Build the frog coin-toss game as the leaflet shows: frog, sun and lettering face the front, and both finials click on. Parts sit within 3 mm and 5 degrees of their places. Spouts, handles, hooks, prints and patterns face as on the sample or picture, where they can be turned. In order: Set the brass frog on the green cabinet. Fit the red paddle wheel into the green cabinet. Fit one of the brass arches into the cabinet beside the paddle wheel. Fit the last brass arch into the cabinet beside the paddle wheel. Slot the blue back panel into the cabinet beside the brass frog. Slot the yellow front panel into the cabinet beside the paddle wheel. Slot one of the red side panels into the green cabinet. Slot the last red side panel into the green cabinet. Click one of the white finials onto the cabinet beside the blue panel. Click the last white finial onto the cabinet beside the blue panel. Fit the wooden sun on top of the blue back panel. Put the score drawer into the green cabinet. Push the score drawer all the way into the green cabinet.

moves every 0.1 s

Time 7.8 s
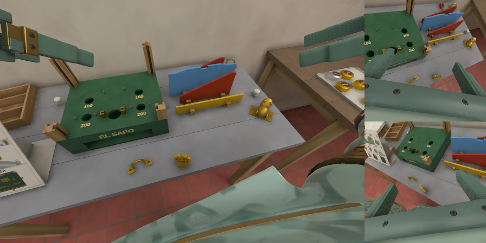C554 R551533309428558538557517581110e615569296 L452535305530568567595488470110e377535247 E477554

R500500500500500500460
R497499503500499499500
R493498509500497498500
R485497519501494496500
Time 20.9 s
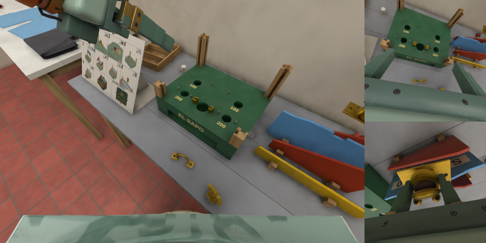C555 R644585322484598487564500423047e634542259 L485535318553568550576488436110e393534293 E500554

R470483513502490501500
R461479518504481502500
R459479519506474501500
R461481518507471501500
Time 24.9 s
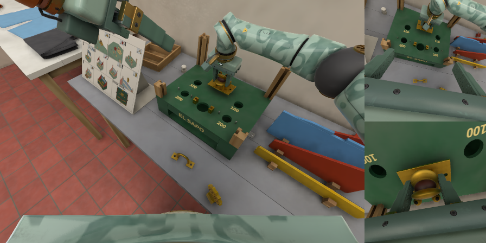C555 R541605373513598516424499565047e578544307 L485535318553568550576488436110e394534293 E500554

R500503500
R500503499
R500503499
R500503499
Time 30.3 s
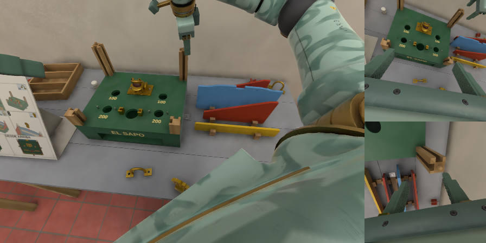C555 R504572385508595530486471595063e568533341 L438535294515568571599488490110e377534221 E466554

R546519513505530507500
R546520513505530508500
R546522513505530508500
R545521513506530508500
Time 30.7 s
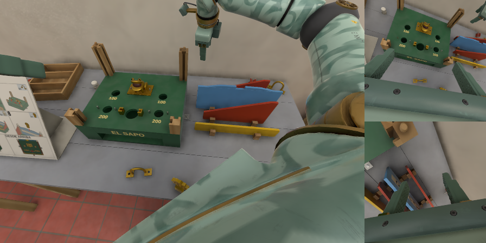C555 R526582392511594533537465586063e582538337 L438535294515568571599488490110e377535221 E466554

R544522513507529509500
R544523512507529509500
R544524512507529509500
R543524513507529509500
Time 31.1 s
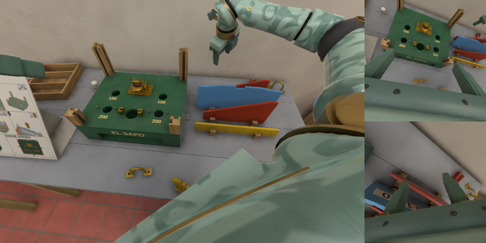C555 R542591397514592536570465563063e592543331 L438535294515568571599488490110e377534221 E466554

R543525513507529510500
R543525512507529510500
R543525512508529510500
R542526512508529510500
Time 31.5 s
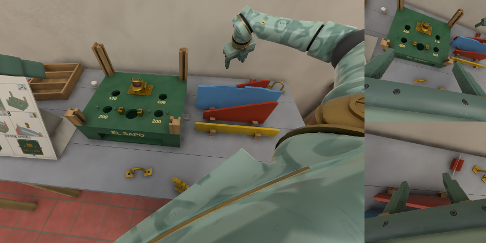C555 R562603403517591538595475519063e599545326 L438535294515568571599488490110e377534221 E466554

R541527512508529511500
R542527512508528511500
R544528513508527510500
R544530513508526510500
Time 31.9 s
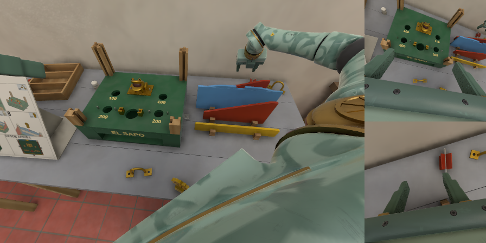C555 R578614408518590541598488481063e602548323 L438535294515568571599488490110e377534221 E466554

R541529512507519508500
R536526510505512505500
R526519507502506502500
R515512504
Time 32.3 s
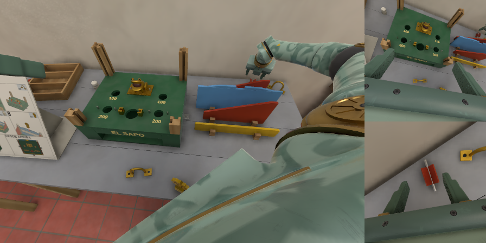C555 R595626413520588543590501456063e600552324 L438535294515568571599488490110e377534221 E466554

R506505502
R502501501500500500500
R500499500
hold
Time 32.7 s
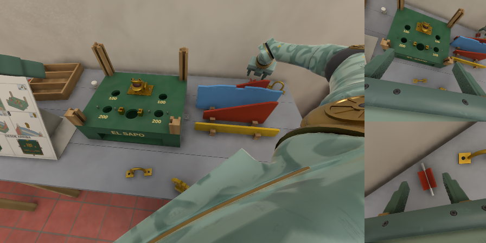C555 R597628414520588542590501456063e599553324 L438535294515568571599488490110e377534221 E466554

R500500500501500500494
R501504500500498500500
R502509501500495500500
R502516503500492500500
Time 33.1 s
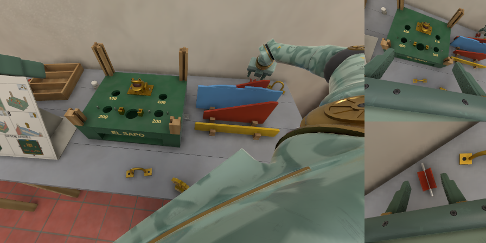C555 R598630414519588543591501459057e599554324 L438535294515568571599488490110e377534221 E466554

R502521505500491500500
R502522505500494500500
R502519504
R501513502
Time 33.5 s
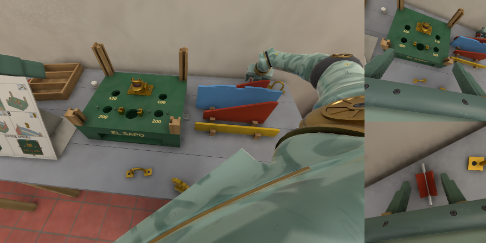C555 R598639416515588545594501467057e594559326 L438535294515568571599488490110e377534221 E466554

R501508501
hold
R500501500
hold
hold
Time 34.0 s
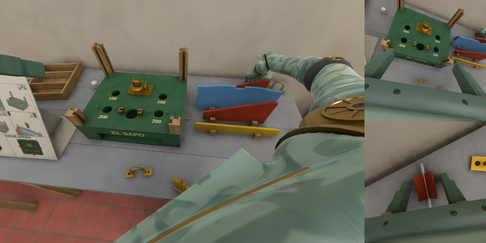C555 R598641417515588545594501466057e593561327 L438535294515568571599488490110e377534221 E466554

R500499500500500499460
R500499500500500500460
R500499500500500500460
R501499499500500500490
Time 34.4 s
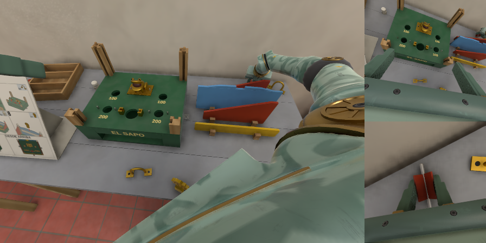C555 R599641417515588545594501466031e593561327 L438535294515568571599488490110e377534221 E466554

R500500499500500500490
R500500500500500500490
hold
hold
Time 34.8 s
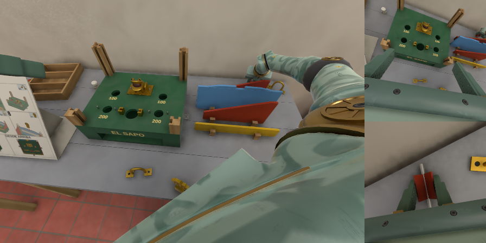C555 R599641417515588545594501467031e592561327 L438535294515568571599488490110e377534221 E466554

hold
hold
hold
R500492499
R499483499
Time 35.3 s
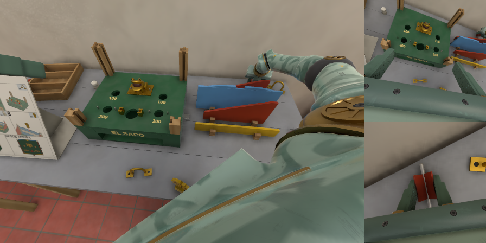C555 R598640417515588545594501467031e593561326 L438535294515568571599488490110e377534221 E466554

R495469497500499500500
R488460493499497500500
R478458488497493500500
R468462483496490499500
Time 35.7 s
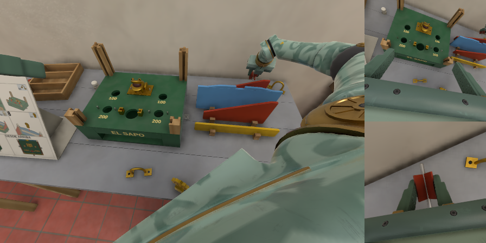C555 R592623413513589544596499473031e601551323 L438535294515568571599488490110e377534221 E466554

R461467480495486499500
R456472479494484499500
R453476478494483500500
R452479477494482500500
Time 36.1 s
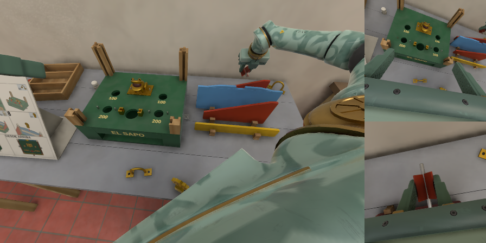C555 R574612404505592539600497496031e605545321 L438535294515568571599488490110e377534221 E466554

R452482476494482500500
R452483476495482500500
R450484476496482500500
R449486475496482501500
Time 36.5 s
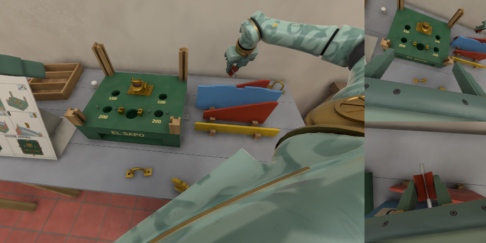C555 R553605394496594534598496522031e604544321 L438535294515568571599488490110e377534221 E466554

R449488475496482501500
R450489476497481501500e489501510
R449490476497481502500
R450490475498482502500
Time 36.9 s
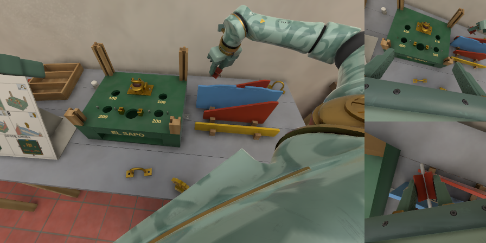C555 R532600383486595527588499547031e600545325 L438535294515568571599488490110e377534221 E466554

R450491474498482502500
R450492475499482502500
R449494475499482502500
R449494475500482503500
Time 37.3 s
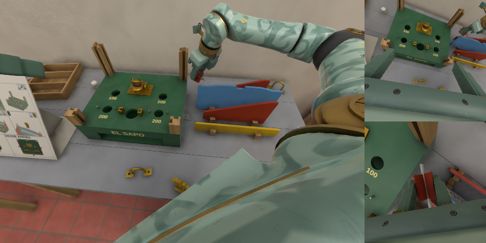C555 R511597373477595521573502569031e592548331 L438535294515568571599488490110e377534221 E466554

R450495475500482503500
R450496475501482503500
R450498475501482504500
R450498475501483504500
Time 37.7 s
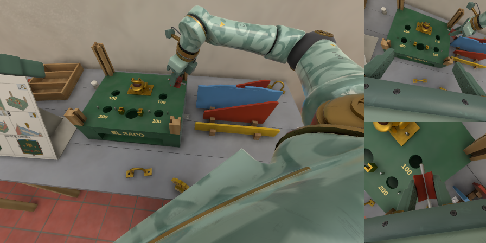C555 R490596362468594515552504585031e580551336 L438535294515568571599488490110e377534221 E466554

R450500475502483504500
R450501475503482504500
R450503475503482505500
R451505475503483505500
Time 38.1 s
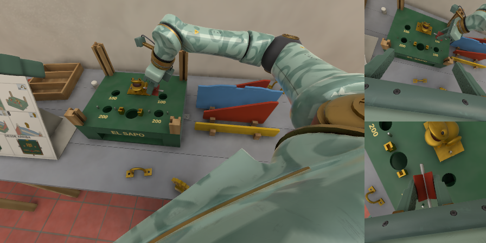C555 R471596353461591510531503595031e565555340 L438535294515568571599488490110e377534221 E466554

R452510475503485505500
R454514476503487504500
R461519481502491503500
R470522485501494503500
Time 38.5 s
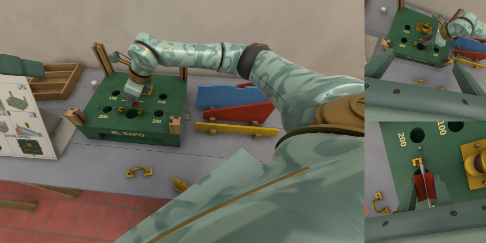C555 R451603342454589505511500599031e550560340 L438535294515568571599488490110e377534221 E466554

R483520491501497502500
R494515496
R500507499
R501502500
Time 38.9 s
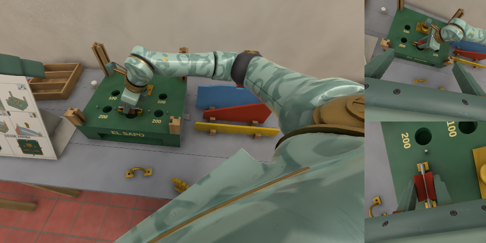C555 R448609340453588505510500600031e546564339 L438535294515568571599488490110e377534221 E466554

R501500500
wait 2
R501502500
R501504500
R501505500
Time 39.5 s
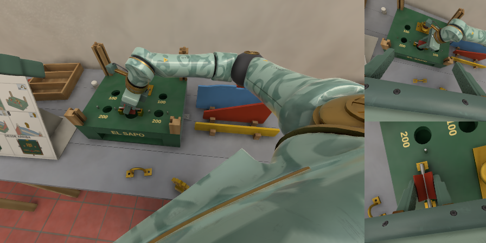C555 R448610340453588505510500600031e546564339 L438535294515568571599488490110e377534221 E466554

R500505500
R500506500
R500506500
R501505499
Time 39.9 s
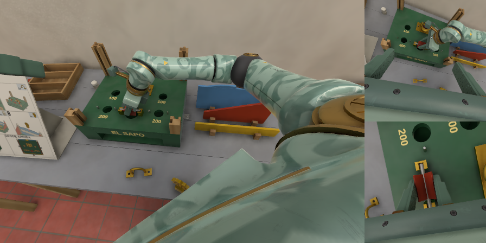C555 R448612341453588505510500600031e546566338 L438535294515568571599488490110e377534221 E466554

R501505499
R500505500
R500503500
hold
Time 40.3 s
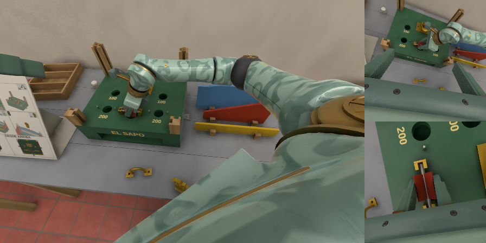C555 R448614341452588505510500600031e547567338 L438535294515568571599488490110e377534221 E466554

hold
hold
R500500500500500500500
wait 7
R500500500500500500518
hold
